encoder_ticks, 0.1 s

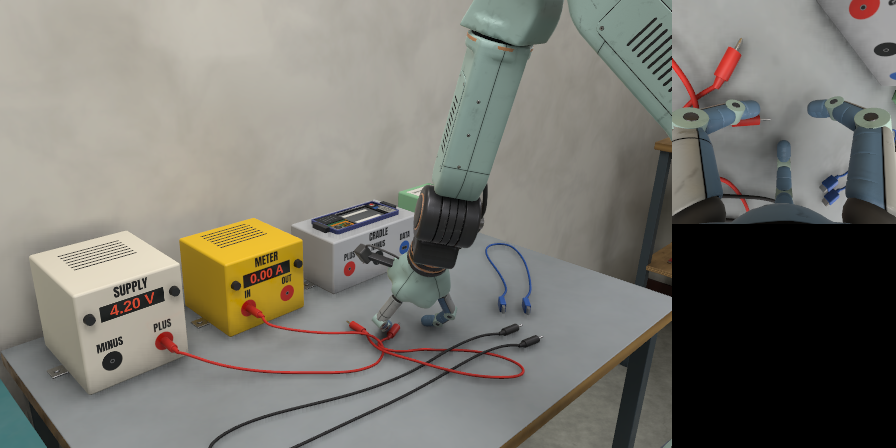R joints -3 33 125 47 -22 42, 485 -41 19, 47 -24 -85, -4 -97 26, 59, tips 0 -38 140, 32 19 140, -32 19 140. Torso joints 276. Base. Camera -104 636 514, 69 -62 -36, -67 -74 0
2015,2426,3475,2588,1802,2524,59,0,-38,140,32,19,140,-32,19,140,276,0,0,2048

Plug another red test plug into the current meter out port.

2017,2422,3485,2578,1798,2532,59,0,-38,140,33,19,140,-33,19,140,276,0,0,2048
